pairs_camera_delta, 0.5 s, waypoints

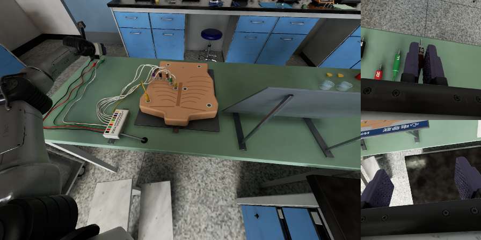R 565 -38 60, 2 16 99, 100 5 -3, 94. L -458 -409 706, 7 -43 90, 100 8 -4, 11. Camera 428, 0 -56 -83

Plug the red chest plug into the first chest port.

R: position x=+0 y=+0 z=+0 | L: position x=+86 y=-5 z=-104 rotation rx=-3.6 ry=-4.8 rz=+24.4 grip=-11
